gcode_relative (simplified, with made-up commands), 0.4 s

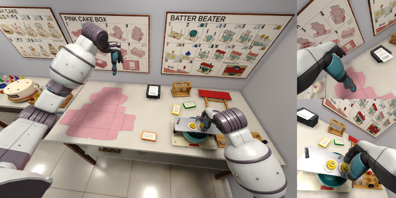R 494 -270 156, 0 0 -100, 97 -25 0, 41, tips 22 27 153, 34 89 155, 9 89 154. L 743 286 349, 0 0 -100, -100 0 0, 119, tips 21 13 152, 30 -130 154, 6 -130 154. Base. Camera 106 9 748, 68 8 -73, 12 -99 0

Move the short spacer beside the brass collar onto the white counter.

T1 G91 G1 X-0.1 Y-2.6 Z47.6 A0.0 B0.0 C0.0 S31.0
T1 M100 (thumb) -0.8 4.8 0.0
T1 M100 (index) 0.0 -5.9 -0.6
T1 M100 (middle) 0.0 -4.6 0.1
